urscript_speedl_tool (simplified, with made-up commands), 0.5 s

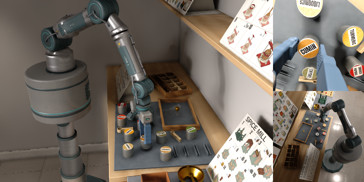R 7 781 1130, 0 100 0, -29 0 96, 49. Base. Camera 847, -2 43 90, 100 4 0

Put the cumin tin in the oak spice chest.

speedl(in_tool([-0.120, 0.170, -0.089, -0.01, 0.00, -0.07]), a=5)
rq_move(143)
set_base([0.000, 0.000, 0.000])
